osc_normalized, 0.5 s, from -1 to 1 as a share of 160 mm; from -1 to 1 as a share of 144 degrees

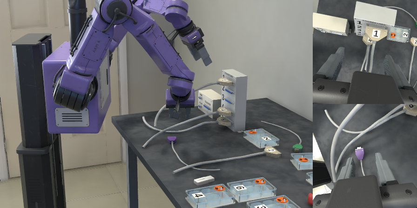R 389 -7 128, -2 64 -77, 100 3 0, 45. L 477 175 282, 46 18 -87, 35 -94 0, 84. Base. Camera 367 -1638 690, -3 95 -31, 100 3 -1

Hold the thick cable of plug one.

done
